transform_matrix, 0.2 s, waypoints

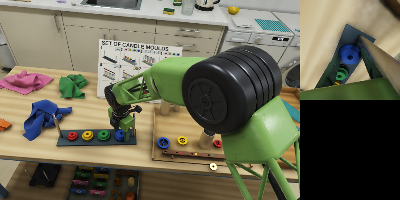R 965 139 21, 0 0 -100, -96 -27 0, 58. Base. Camera 445 346 760, 61 -40 -68, -48 -87 8
matrix: 0.272 -0.962 -0.004 0.965 -0.962 -0.272 0.001 0.139 -0.002 0.003 -1.000 0.021; gripper: 0.058
base: 0.000 0.000 0.000

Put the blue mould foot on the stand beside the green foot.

matrix: 0.259 -0.966 -0.003 0.965 -0.966 -0.259 -0.002 0.139 0.001 0.003 -1.000 0.021; gripper: 0.072
